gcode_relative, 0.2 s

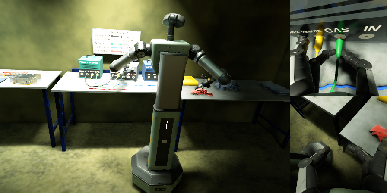R 237 -408 983, 54 48 -69, 67 -74 0, 43, tips 0 -31 144, 23 101 131, 0 30 146, -23 100 131. L 718 366 920, 64 13 -75, -16 -94 -30, 9, tips 0 14 144, 23 -77 146, 0 -13 146, -23 -87 141. Base. Camera -1516 415 1669, 90 -14 -41, -12 -99 7

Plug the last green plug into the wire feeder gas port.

T1 G91 G1 X0.0 Y0.0 Z0.0 A0.0 B0.0 C0.0 S43.1
T2 G91 G1 X9.5 Y-2.1 Z-0.6 A0.0 B0.0 C0.0 S0.0
